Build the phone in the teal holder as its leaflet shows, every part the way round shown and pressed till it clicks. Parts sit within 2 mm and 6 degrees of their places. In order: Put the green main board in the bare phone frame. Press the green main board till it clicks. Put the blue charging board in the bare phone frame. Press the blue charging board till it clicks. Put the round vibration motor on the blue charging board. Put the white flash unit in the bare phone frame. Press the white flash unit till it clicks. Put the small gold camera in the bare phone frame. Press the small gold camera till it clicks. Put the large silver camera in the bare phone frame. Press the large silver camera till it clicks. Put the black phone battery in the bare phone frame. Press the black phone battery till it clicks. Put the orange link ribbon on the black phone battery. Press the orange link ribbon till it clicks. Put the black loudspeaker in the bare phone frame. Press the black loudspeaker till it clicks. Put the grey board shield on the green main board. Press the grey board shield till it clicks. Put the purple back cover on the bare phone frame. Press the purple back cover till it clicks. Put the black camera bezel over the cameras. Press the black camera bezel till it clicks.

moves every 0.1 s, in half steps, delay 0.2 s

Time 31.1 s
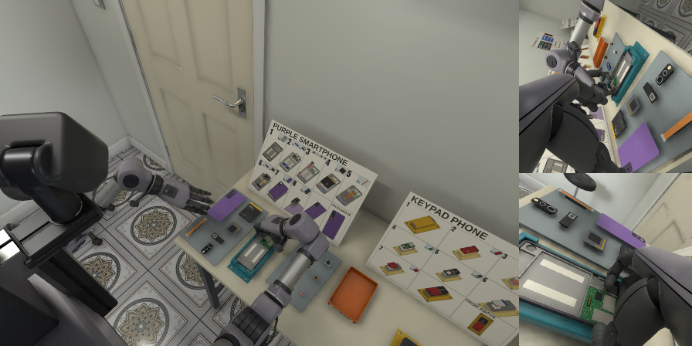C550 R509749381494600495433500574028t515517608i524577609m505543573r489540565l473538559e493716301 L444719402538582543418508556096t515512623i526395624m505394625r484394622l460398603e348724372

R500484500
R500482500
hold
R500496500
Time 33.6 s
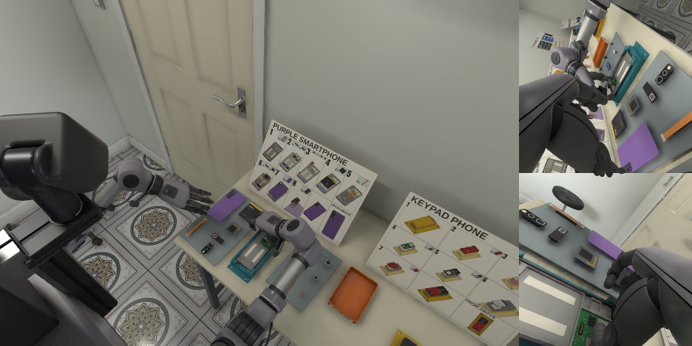C550 R503746386486598512434481572029t515516609i524577609m505544574r489540566l473538559e491719298 L444719401537582543418508556096t515512623i526395624m505394625r484394622l460398603e348724372

Rt500500499
hold
hold
R515488487498500498500t500499500i500501500
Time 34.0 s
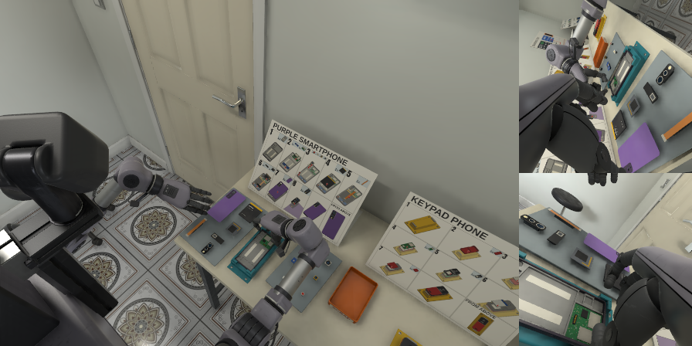C550 R506743384485598513434481572029t515516608i524577609m505544574r489540566l473538559e493718298 L444719402538582543418508556096t515512623i526395624m505394625r484394622l460398603e348724372

R535480473496502496500t500497503i500503503
R556482455493504491500
R569494446491506491500
R574504441491504491500
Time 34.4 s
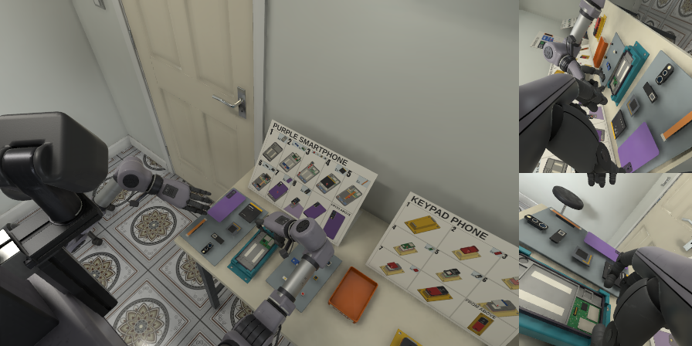C550 R513740379489599510434485574032t515514610i524579612m505544574r489540566l473538559e497717295 L444719402538582543418508556096t515512623i526395624m505394625r484394622l460398603e348724372

R574510441491504491500
R567516444493504491500
R561522451493504493500
R543526466495504493500
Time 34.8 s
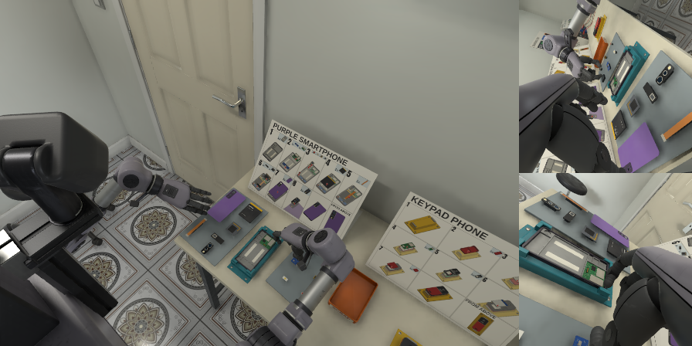C550 R528742367495600505436493576033t515513611i524580612m505544574r489540566l473538559e505716287 L444719402538582543418508556096t515512623i526395624m505394625r484394622l460398603e348724372

R526524478494502495500
R511516491
hold
hold
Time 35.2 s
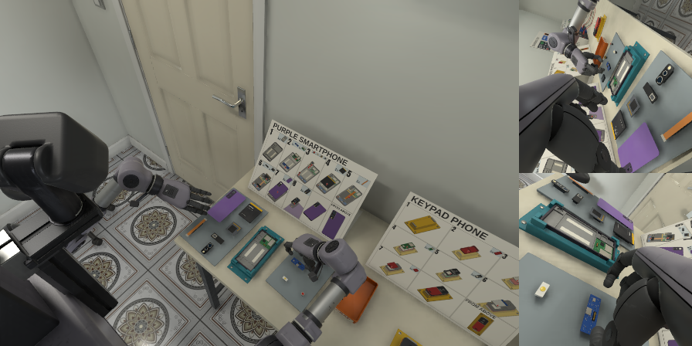C550 R534746362498600501437498578033t515513611i524580612m505544574r489540566l473538559e508716283 L444719401538582543418508556096t515512623i526395624m505394625r484394622l460398603e348724372

hold
R498506500
R498514500
R500522500
R500524500
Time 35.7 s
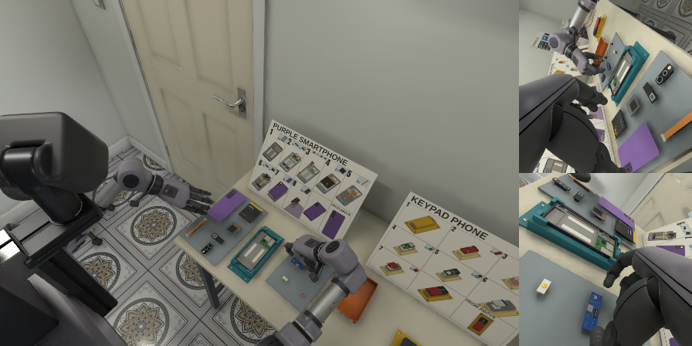C550 R534747362498600501437498577033t515513611i524580612m505544574r489540566l473538559e507716283 L444719402538582543418508556096t515512623i526395624m505394625r484394622l460398603e348724372

R500520500
Rt500502498i500498498
R500504500t500505497i499495497
hold
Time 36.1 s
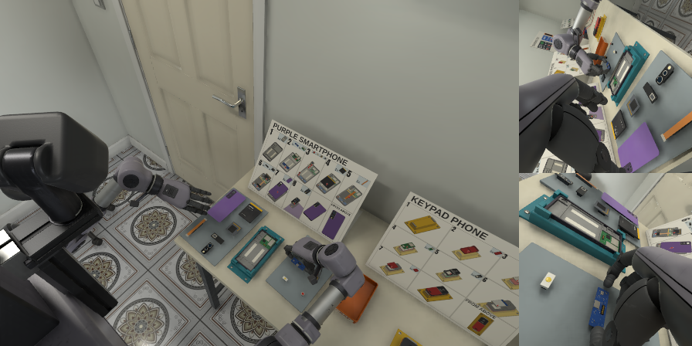C550 R534751362498600501437498577033t515514611i524579612m505544574r489540566l473538559e507717283 L444719401538582543418508556096t515512623i526395624m505394625r484394622l460398603e348724372

R500502500t500504499i499496499
R500502500t500500501i500499500
R500504500t501502501i500498500m500500497r500500497l500500498
hold
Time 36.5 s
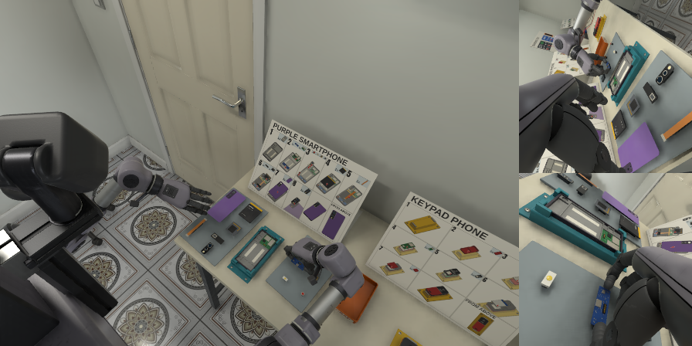C550 R534751362498600501437498577028t515517609i524576610m505544574r489540566l473538559e507717283 L444719402538582543418508556096t515512623i526395624m505394625r484394622l460398603e348724372

Rt501506499i500495499m500500497r500500497l500500497
Rm500500497r500500497
Rm500500497r500500497l500500498
Rt500505499m500500497l500500498
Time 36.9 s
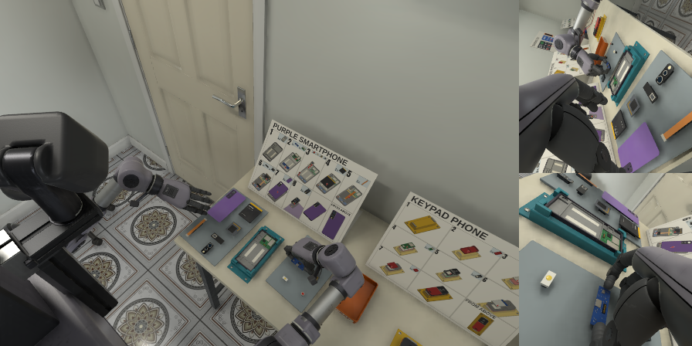C550 R534751362498600501437498577027t515517609i524576610m505544571r489540563l473538557e507717283 L444719402538582543418508556096t515512623i526395624m505394625r484394622l460398603e348724372

R500502500m500500497r500500497l500500498
R500498500
R498492500m500500497r500501498l500501498
R494484499500500498500
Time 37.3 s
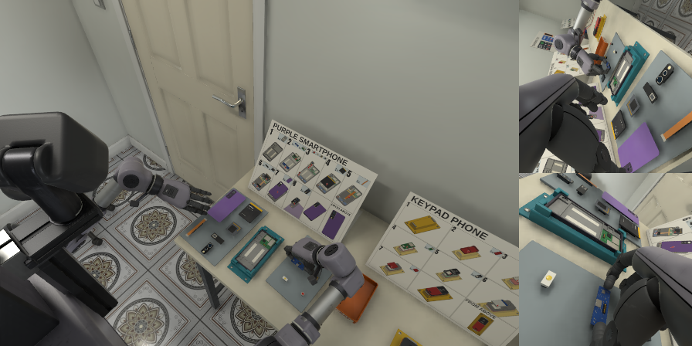C550 R534751362498600501437498577027t515517609i524576610m505544567r489540559l473538554e507717283 L444719402538582543418508556096t515512623i526395624m505394625r484394622l460398603e348724372

R484476499
R458470500498498496500m500501499r500502499l500501499
R432470500496496496500
R406474499494496495500
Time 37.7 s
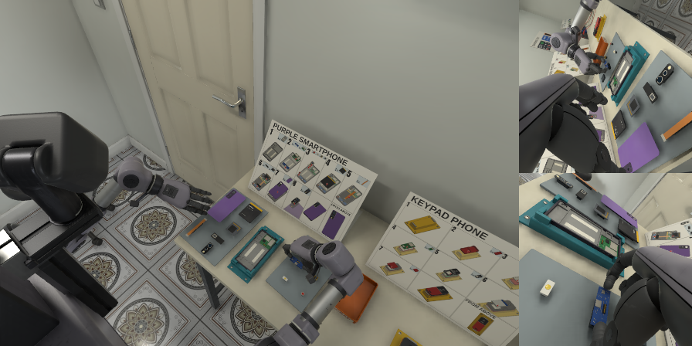C550 R531747362500600501437499577027t515518609i523575610m505544564r488541558l473539553e505718283 L444719401538582543418508556096t515512623i526395624m505394625r484394622l460398603e348724372

R392480498494496495500
R386486499494496495500
R388494500494494495500
R398500499494494495500
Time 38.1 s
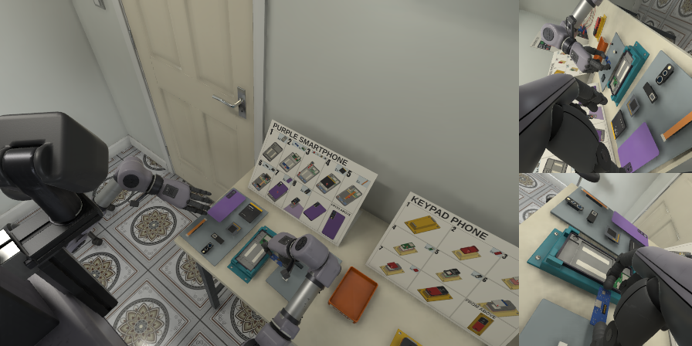C550 R510743361504600498435504575027t515518609i523575610m505545564r488543557l472540552e492726284 L444719402537582543418508556096t515512623i526395624m505394625r484394622l460398603e348724372

R414508498494496497500
R440512498
R466514499498498500500
R488510501
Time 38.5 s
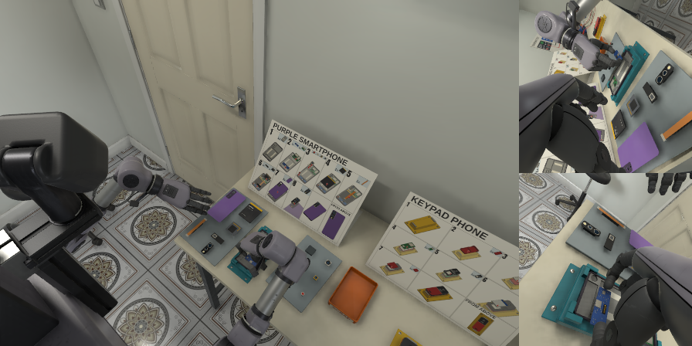C550 R492744361507600495433509573027t515518609i523575610m505545564r488543557l472540552e476731287 L444719402537582543418508556096t515512623i526395624m505394625r484394622l460398603e348724372

hold
hold
hold
R500508498495498506500
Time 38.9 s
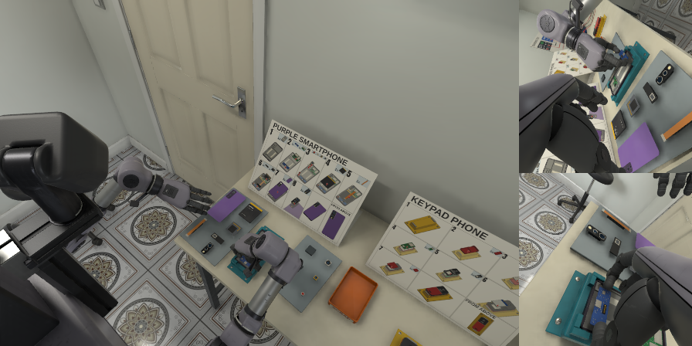C550 R491745361507600495432509573027t515518609i523575610m505545564r488543557l472540552e474732287 L444719402538582543418508556096t515512623i526395624m505394625r484394622l460398603e348724372

R502514500493496511500
R502516500493496511500
R502510500495498508500
hold
R500502500
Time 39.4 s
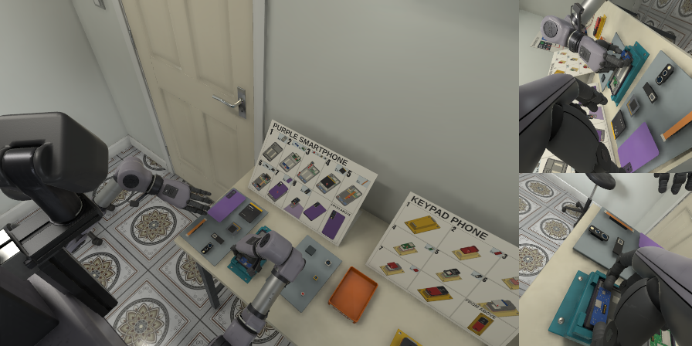C550 R491748361501600490430508571027t515518609i523575610m505545564r488543557l472540552e477731287 L444719402538582543418508556096t515512623i526395624m505394625r484394622l460398603e348724372

hold
hold
R500502500
R500502502500500502500t501503499i500496499
Rt500501500i500499500
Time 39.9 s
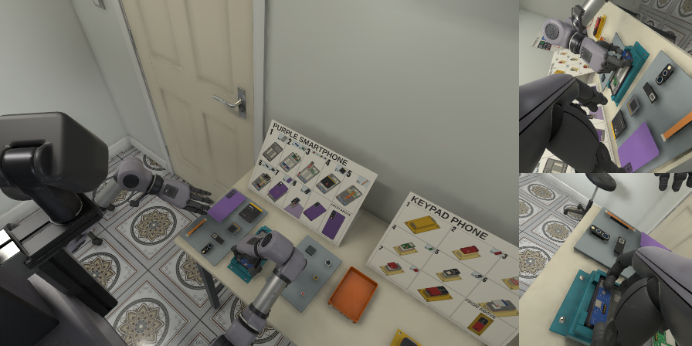C550 R491748361500599490430507571027t515518609i523575610m505545564r488543557l472540552e477731287 L444719402538582543418508556096t515512623i526395624m505394625r484394622l460398603e348724372

R500500500t500499500i500501500
hold
Rt500498500i500502500
Rt500498500i500502500
